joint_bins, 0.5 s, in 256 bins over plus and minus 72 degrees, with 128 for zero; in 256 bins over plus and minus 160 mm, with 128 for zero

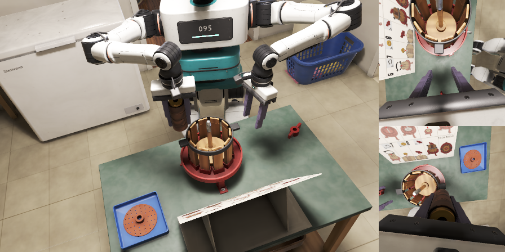R joints 106 24 -87 84 -76 101 58, 485 -102 294, 0 0 -100, 5 -100 0, 50. L joints 113 46 -108 117 -77 74 7, 411 151 199, 6 -12 -99, -88 -48 0, 62. Torso joints 346. Base. Camera 1183 17 1035, -67 -9 -74, -1 99 -11

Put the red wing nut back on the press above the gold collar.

130 103 130 112 130 128 137 81 121 159 114 145 107 127 138 123 128 128 128 128
